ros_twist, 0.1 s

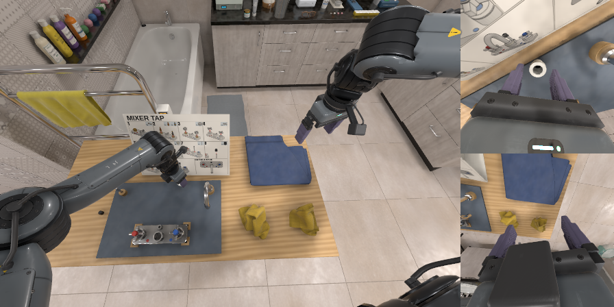R 421 -372 1204, 0 0 -100, 0 -100 0, 94. L 554 91 913, 0 0 -100, -86 -52 0, 54. Base. Camera 221 -23 1635, 46 -17 -87, -35 -94 0

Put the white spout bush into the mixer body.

right_twist: {linear: {x: 0.000, y: 0.000, z: 0.000}, angular: {x: 0.00, y: 0.00, z: 0.00}}
right_gripper: {position: 0.094}
left_twist: {linear: {x: 0.001, y: 0.001, z: -0.051}, angular: {x: 0.00, y: 0.00, z: 0.00}}
left_gripper: {position: 0.054}
cmd_vel: {linear: {x: 0.000, y: 0.000}, angular: {z: 0.00}}
